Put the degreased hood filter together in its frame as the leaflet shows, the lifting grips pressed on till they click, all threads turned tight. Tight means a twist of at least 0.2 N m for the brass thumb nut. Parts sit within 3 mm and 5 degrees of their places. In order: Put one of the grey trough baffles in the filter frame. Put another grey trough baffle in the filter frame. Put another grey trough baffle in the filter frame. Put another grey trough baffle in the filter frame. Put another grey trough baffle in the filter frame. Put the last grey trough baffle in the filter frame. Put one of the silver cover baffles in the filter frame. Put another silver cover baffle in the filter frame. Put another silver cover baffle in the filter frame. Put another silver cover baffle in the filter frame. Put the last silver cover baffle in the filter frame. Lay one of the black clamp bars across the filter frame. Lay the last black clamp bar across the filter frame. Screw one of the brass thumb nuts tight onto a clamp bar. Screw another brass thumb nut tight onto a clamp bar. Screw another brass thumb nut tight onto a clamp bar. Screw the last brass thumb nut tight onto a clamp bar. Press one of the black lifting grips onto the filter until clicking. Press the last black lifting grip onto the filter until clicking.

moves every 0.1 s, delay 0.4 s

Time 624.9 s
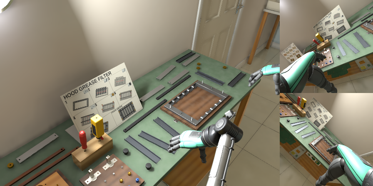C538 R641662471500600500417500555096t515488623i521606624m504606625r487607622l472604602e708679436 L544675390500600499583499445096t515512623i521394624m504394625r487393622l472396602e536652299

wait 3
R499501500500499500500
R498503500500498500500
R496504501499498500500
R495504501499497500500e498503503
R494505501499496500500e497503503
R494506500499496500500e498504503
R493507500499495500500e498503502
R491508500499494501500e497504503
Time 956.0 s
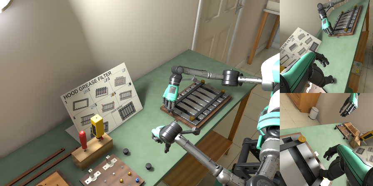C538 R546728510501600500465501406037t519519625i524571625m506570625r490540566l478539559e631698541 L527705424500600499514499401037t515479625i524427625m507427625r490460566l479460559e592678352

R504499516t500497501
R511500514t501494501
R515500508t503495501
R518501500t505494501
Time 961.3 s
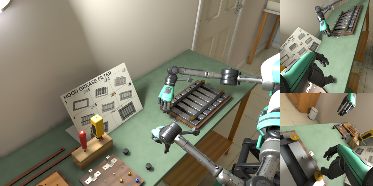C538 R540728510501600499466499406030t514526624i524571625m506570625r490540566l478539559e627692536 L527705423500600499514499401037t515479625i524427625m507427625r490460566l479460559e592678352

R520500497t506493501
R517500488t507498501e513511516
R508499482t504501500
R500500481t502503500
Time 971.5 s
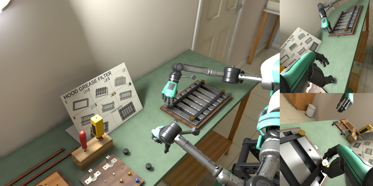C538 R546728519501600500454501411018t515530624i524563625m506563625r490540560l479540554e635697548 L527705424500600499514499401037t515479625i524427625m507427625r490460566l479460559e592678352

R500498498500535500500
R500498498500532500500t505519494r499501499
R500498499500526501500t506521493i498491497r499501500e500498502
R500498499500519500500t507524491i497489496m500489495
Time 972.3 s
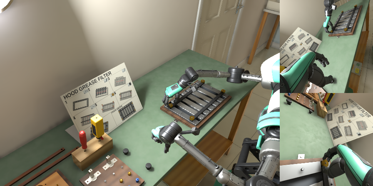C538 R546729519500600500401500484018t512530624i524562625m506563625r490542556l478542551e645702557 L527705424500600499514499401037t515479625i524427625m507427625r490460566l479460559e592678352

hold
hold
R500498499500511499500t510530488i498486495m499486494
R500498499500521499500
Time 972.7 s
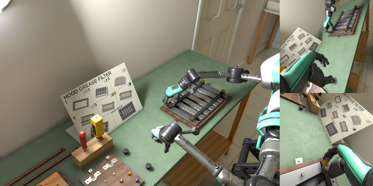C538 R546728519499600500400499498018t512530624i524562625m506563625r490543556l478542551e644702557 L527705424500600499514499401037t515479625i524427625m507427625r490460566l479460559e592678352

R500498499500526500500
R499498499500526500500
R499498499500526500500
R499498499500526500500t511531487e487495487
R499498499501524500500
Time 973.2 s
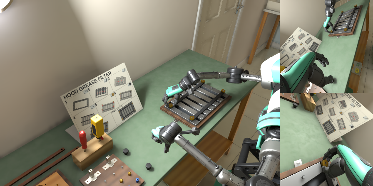C538 R546729519500600500401500512018t513530624i524562625m506563625r490543556l478542551e643702555 L527705424500600499514499401037t515479625i524427625m507427625r490460566l479460559e592678352

R499498499501521499500
R499498499500516499500
R500498499500512500500
R500498499500507500500t514531487
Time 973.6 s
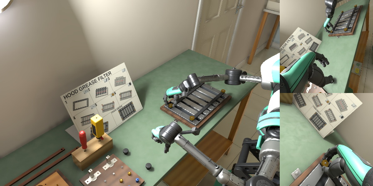C538 R546729519500600500411500546017t512530624i525562625m506563625r490543556l478542551e639702551 L527705424500600499514499401037t515479625i524427625m507427625r490460566l479460559e592678352

hold
hold
R499498499500508500500
R499498499500515500500t515531487i496486495
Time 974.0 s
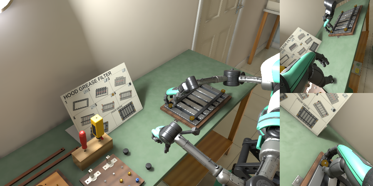C538 R546728519500600500424500565017t511530624i524561625m506563625r490543556l478542551e636701547 L527705424500600499514499401037t515479625i524427625m507427625r490460566l479460559e592678352

R499498499500519499500
R499498499500519499500t516531486
R499498499500516499500
R499498499500512500500
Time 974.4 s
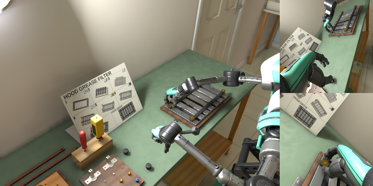C538 R546728519499600500428500569017t511530624i524561625m506563625r490543556l478542551e635701546 L527705424500600499514499401037t515479625i524427625m507427625r490460566l479460559e592678352

R499498499500507500500
Rt516532486
hold
hold
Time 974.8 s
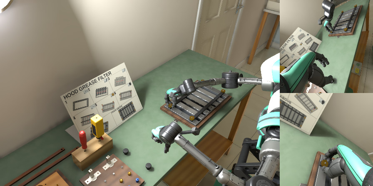C538 R546728519500600500447500585018t511530624i523562625m506563625r490543556l478542551e631700540 L527705424500600499514499401037t515479625i524427625m507427625r490460566l479460559e592678352

R500500500500500500500
Rt517532486
hold
hold
Rt511520494i499491497m499492497
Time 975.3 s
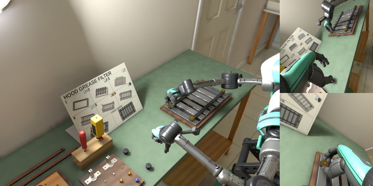C538 R546728519499600500451500587018t512530624i523562625m506563625r490543556l478542551e631700539 L527705424500600499514499401037t515479625i524427625m507427625r490460566l479460559e592678352

Rt502504499i500498499m500499499
Rt500499500i500501500m500501500
Rt500499500i500502500m500502500
R500500499t501499500i499502500m500502500
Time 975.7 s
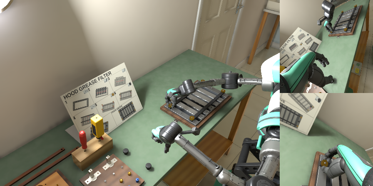C538 R546728519499600500451499587018t513530624i523562625m506562625r490543556l478542551e631700539 L527705424500600499514499401037t515479625i524427625m507427625r490460566l479460559e592678352

Rt501499500i500503500m500503500
Rt502494500i500506500m500506500r500499502l500499502
Rt503495500i501505500r501497504l500499503
Rt503497500r500498506l501498506
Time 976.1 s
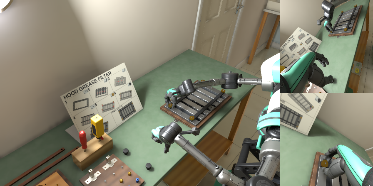C538 R545728519499600500451499587023t511527624i523564625m506564625r490543556l478542551e631700539 L527705424500600499514499401037t515479625i524427625m507427625r490460566l479460559e592678352

Rt502500500l501499504
Rr500500502l500500503
Rt500501500r500500502l500500502
Rr500500502
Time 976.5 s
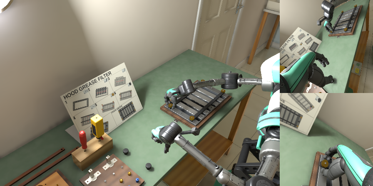C538 R545728519499600500452500587033t514522624i523570625m506570625r490540559l478541553e631700539 L527705424500600499514499401037t515479625i524427625m507427625r490460566l479460559e592678352

Rr500500502
Rr500500502l500500501
Rt500498500i500502500m500502500 Lt500502500i500499500m500498500
R500498500i500503500 Lt500503500i500498500m500497500
R499495500t500498500l501499501 Li500498500
R500490500500501499500
R501486501500500499500e498489502
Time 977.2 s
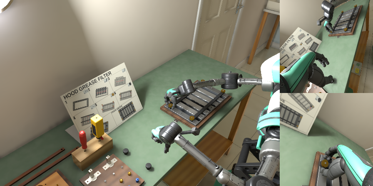C538 R545729519499600500452500587033t515523624i523570625m506571625r490540565l478540559e631700539 L527705424500600499514499401037t515479625i524427625m507427625r490460566l479460559e592678352

R509481509500495500500e507482520
R520477520500490500500e519476540
R534479532499484500500e535478555
R544485539499479499500e550489559
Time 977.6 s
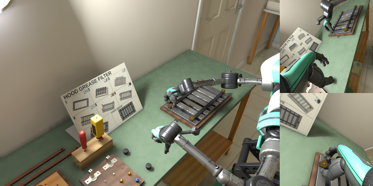C538 R545726519500600500452500588037t515521624i523573625m506573625r490540566l479539560e630699539 L527705424500600499514499401042t515482625i524425625m507424625r490460566l479460559e592678352

R548489544499477499500e561498555
R549490544499476499500e566501547
R549490544499476500500e570502539 L497502499500501500500
R549490544500476500500e572503530 L493507499
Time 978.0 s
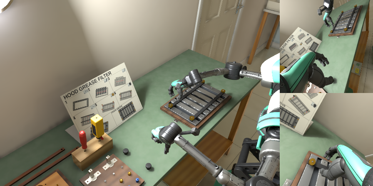C538 R555718528500600500438500579037t515521624i523573625m506573625r490540566l479539560e637691552 L527705424500600500514499401042t515482625i524425625m507424625r490460566l479460559e592678352

R548490545500476500500e574498522 L486514498500503500500
R548490545500476499500 L479521497500505500500
R549490545500477499500 L473529496500507500500
R548490545500477500500 L470535496500507501500
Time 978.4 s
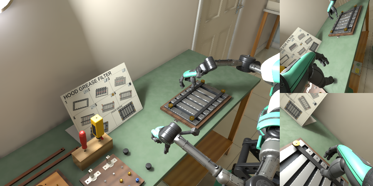C538 R574714546500600500416500554037t515521624i523573625m506573625r490540566l479539560e663691572 L526705423500600500513500401042t515482625i524425625m507424625r490460566l479460559e592678352

R548490545499476500500 L475538496500506501500
R548490546499476500500 L484536497500504501500
R549490546500477500500 L492528498
R549490545500477500500 L497518499
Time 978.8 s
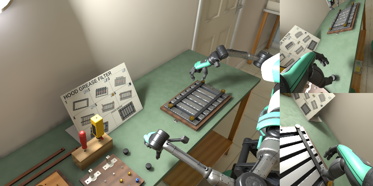C538 R593711563500600501403500524037t515521624i523573625m506573625r490540566l479539560e692689579 L517715422501600500506500400042t515482625i524425625m507424625r490460566l479460559e587680357

R545491542500478500500 L500509500
R539492537500481500500
R529495527500486499500
R519496518500491499500
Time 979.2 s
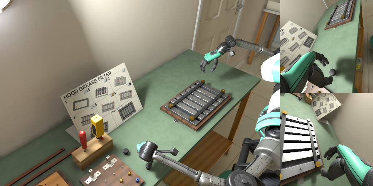C538 R612707581500600501400500491037t515521624i523573625m506573625r490540566l479539560e714682576 L511728422500600500501500400042t515482625i524425625m507424625r490460566l479460559e583684361

R510498509500495499500
hold
hold
hold
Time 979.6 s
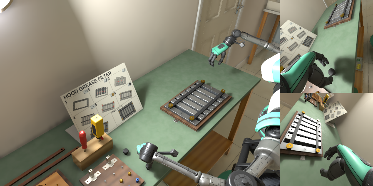C538 R626704594500600501406500467037t515521624i523573625m506573625r490540566l479539560e722678573 L511730422500600500501500400042t515482625i524425625m507424625r490460566l479460559e583685361

L500500500
L500502499
L500503499
L501504499
L501504499
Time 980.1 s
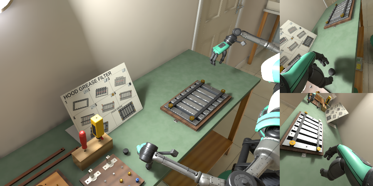C538 R628704596500600501407501464037t515521624i523573625m506573625r490540566l479539560e722678573 L511730422500600500501500400042t515482625i524425625m507424625r490460566l479460559e583685361

L500505499
L500505500
L500506500
L500506500
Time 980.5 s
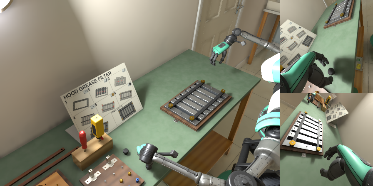C538 R628704596500600501407501464037t515521624i523573625m506573625r490540566l479539560e722678573 L511731421500600500501500400042t515482625i524425625m507424625r490460566l479460559e583685361

L500506500
L501505500
L501506500
L500505500
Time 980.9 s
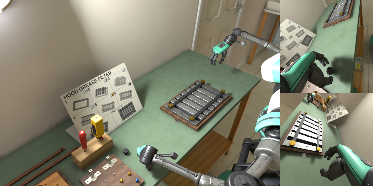C538 R628704596500600501407501464037t515521624i523573625m506573625r490540566l479539560e722678573 L511733421500600500501500400042t515482625i524425625m507424625r490460566l479460559e583685361

hold
hold
hold
Lt500495500i500504500m500504500
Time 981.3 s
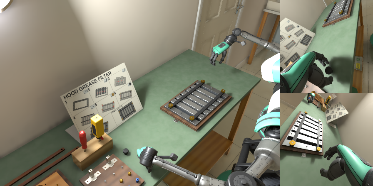C538 R628704596500600501407501464037t515521624i523573625m506573625r490540566l479539560e722678573 L511736421500600500501500400042t515482625i524425625m507424625r490460566l479460559e583686361

Lt500494500i500505500
Lt500494500i500505500m500504500
Lt500495500i500505500m500504500
Lt500496500i500505500m500504500
Lt500496500i500505500m500504500
Lt500495500i500505500m500504500
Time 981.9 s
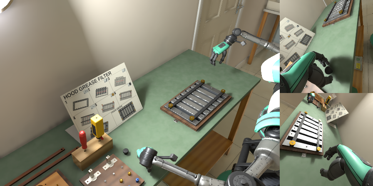C538 R628704596500600501407501464037t515521624i523573625m506573625r490540566l479539560e722678573 L511736421500600500501500400035t515478625i524428625m507427625r490460566l479460559e583686361

Lt500495500i500505500m500504500
Lt499500500i500501500m500504500
Lt500495498i499503499m500501499
Lt502481494i498509497m499507497r500500498l500500498
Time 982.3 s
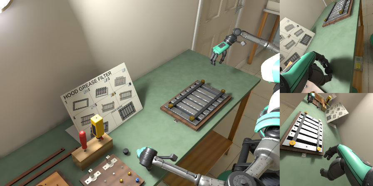C538 R628704596500600501407501464037t515521624i523573625m506573625r490540566l479539560e722678573 L511736421500600500501500400025t515473625i524434625m507432625r490460566l479460559e583686361

Lt503469488i498514495m499512495r500500497
Lt504466485i498517493m499515493r500500497l501500497
Li497518493m499516493r500500497
L500497500r500500497l501500498
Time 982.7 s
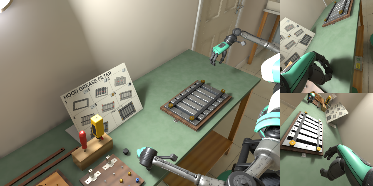C538 R628704596500600501407501464037t515521624i523573625m506573625r490540566l479539560e722678573 L511736421500600500501500400021t515472625i524437626m507435625r490460566l479460559e583686361

L500491500m500517493r500500497l500500498
L502482503r500500497l500500498
L507470509
L516465520r500499497l500499498
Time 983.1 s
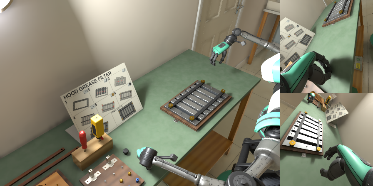C538 R628704596500600501407501464037t515521624i523573625m506573625r490540566l479539560e722678573 L511736421500600500501500400016t515468624i524438625m505435625r490460563l479460556e583686361

L527470536
L536481548
L539491553m500517492r500499499l500499499
L540497554e495500505
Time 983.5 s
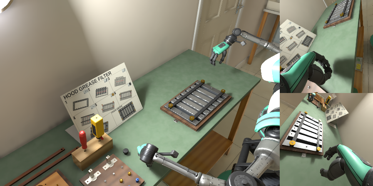C538 R628704596500600501407501464037t515521624i523573625m506573625r490540566l479539560e722678573 L512730423500600500501500400016t515468624i524438625m505435625r490460559l479460554e583685361

L540499555e491501510
R500499500 L541499555t503469486r499499499e489503513
L541499555e486505518
L541500555e483507524
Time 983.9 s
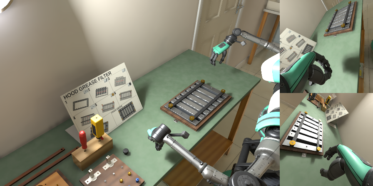C538 R628704596500600501407501464037t515521624i523573625m506573625r490540566l479539560e722678573 L525721440499600499501500400016t515468624i524438625m505435625r490459557l478459552e584684360

L541499555e481506529
L541500555e480505534
L541500555
L541500554501501500500
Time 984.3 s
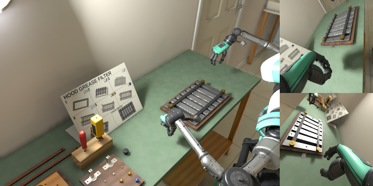C538 R628704596500600501407501464037t515521624i523573625m506573625r490540566l479539560e722678573 L541721462500600499501499400016t515468624i524438625m505435625r490458556l478458551e579685365

L540499554
L541499554
L541499555e489501555
L541499555e493498557
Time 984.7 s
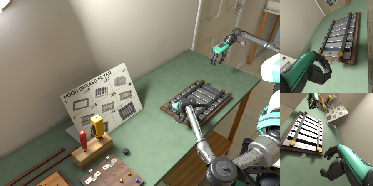C538 R628704596500600501407501464037t515521624i523573625m506573625r490540566l479539560e722678573 L558721484500600499501499400016t515468624i524438625m505435625r490458556l478458551e571687379

L540499555e497497559
L540500554e502498560
L540500554e507498560
L540499554e513496560
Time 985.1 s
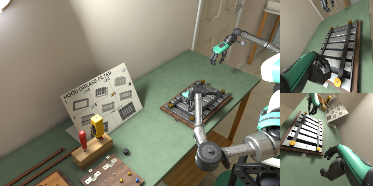C538 R628704596500600501407501464037t515521624i523573625m506573625r490540566l479539560e722678573 L574721506500600499500499400016t515468624i524438625m505435625r490458556l478458551e565689400

L541500554e518496559
L540500554501500499500e523495557
L540501554
L538501552e532491552
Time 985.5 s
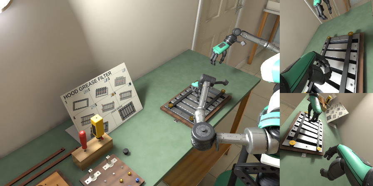C538 R628704596500600501407501464037t515521624i523573625m506573625r490540566l479539560e722678573 L591720528500600499500499400016t515468624i524438625m505435625r490458556l478458551e565688424

L535504547e532480545
L527506538t502469486m501518491r500499499e527477533
L516509523e518488520
L506509511
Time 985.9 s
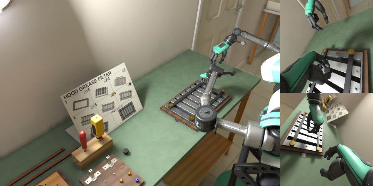C538 R628704596500600501407501464037t515521624i523573625m506573625r490540566l479539560e722678573 L607721550501600499500499400016t515468624i524438625m505435625r490458556l478458551e574686448

L500505503
hold
hold
hold
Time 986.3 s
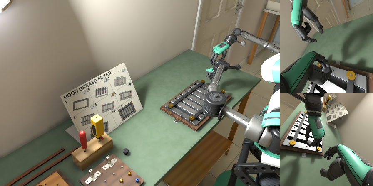C538 R628704596500600501407501464037t515521624i523573625m506573625r490540566l479539560e722678573 L619723566500600499500499400017t514468624i524438625m506435625r490457556l478458551e586679463

Lt505469487
L500500499
L501501499
L501502499
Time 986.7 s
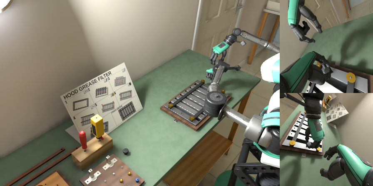C538 R628704596500600501407501464037t515521624i523573625m506573625r490540566l479539560e722678573 L620725567500600500500500400017t513468624i524438625m507435625r490457556l478458551e586680463

L501504500t506468486
L500505500
L500505500
L500505499
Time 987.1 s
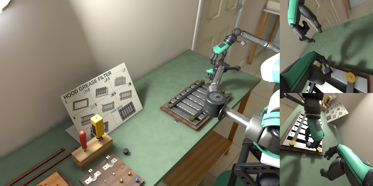C538 R628704596500600501407501464037t515521624i523573625m506573625r490540566l479539560e722678573 L620725566501600500500500400017t513468624i524439625m507435625r490457556l478458551e586680463

L500505499
L500504500
L500504500
L500503500
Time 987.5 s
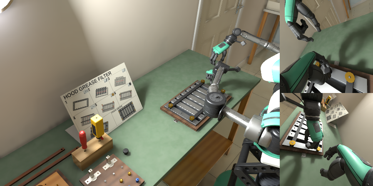C538 R628704596500600501407501464037t515521624i523573625m506573625r490540566l479539560e722678573 L620727566501600500500500400017t514469624i524439625m507435625r490457556l478458551e586681463

L500504499t507468486
L500506499
L500507499
L500508499
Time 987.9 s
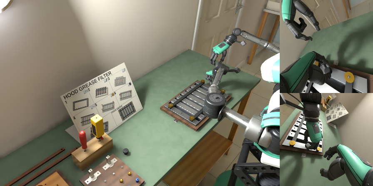C538 R628704596500600501407501464037t515521624i523573625m506573625r490540566l479539560e722678573 L620729567501600500500500400017t514469624i524439625m507435625r490457556l478458551e586682463

L500510499
L500511499
L500512499
Lt505467485m498516494
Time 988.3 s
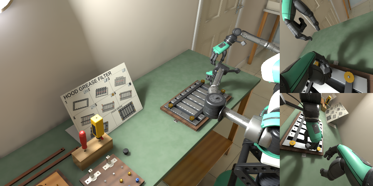C538 R628704596500600501407501464037t515521624i523573625m506573625r490540566l479539560e722678573 L620729567500600501500501400017t514469624i524439625m507435624r490457556l478458551e586682463

hold
L499510500
L499507500
L499504500
